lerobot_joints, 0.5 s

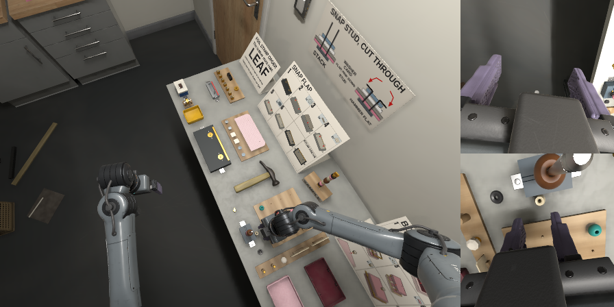R joints 12 39 -70 87 -38 -34 -1, 224 -153 75, -6 23 -97, 97 24 0, 37. L joints -2 0 3 102 -2 -100 -1, 420 260 264, 0 0 -100, 0 -100 0, 94. Torso joints 756. Base. Camera 215 -9 1044, 36 -6 -93, -17 -99 0
{"right_j1.pos": 12.3, "right_j2.pos": 38.6, "right_j3.pos": -69.7, "right_j4.pos": 87.3, "right_j5.pos": -38.0, "right_j6.pos": -34.1, "right_j7.pos": -1.3, "right_grip.pos": 39, "left_j1.pos": -2.0, "left_j2.pos": -0.5, "left_j3.pos": 2.9, "left_j4.pos": 102.2, "left_j5.pos": -2.3, "left_j6.pos": -100.2, "left_j7.pos": -0.6, "left_grip.pos": 100, "t1.pos": 756.4, "forward.pos": 0.0, "left.pos": 0.0, "turn_left.pos": 0.0}

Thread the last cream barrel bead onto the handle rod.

{"right_j1.pos": 12.7, "right_j2.pos": 38.0, "right_j3.pos": -70.0, "right_j4.pos": 85.7, "right_j5.pos": -37.9, "right_j6.pos": -33.0, "right_j7.pos": -2.7, "right_grip.pos": 39, "left_j1.pos": -2.0, "left_j2.pos": -0.5, "left_j3.pos": 2.9, "left_j4.pos": 102.2, "left_j5.pos": -2.3, "left_j6.pos": -100.2, "left_j7.pos": -0.7, "left_grip.pos": 100, "t1.pos": 756.4, "forward.pos": -0.1, "left.pos": 0.0, "turn_left.pos": 0.0}
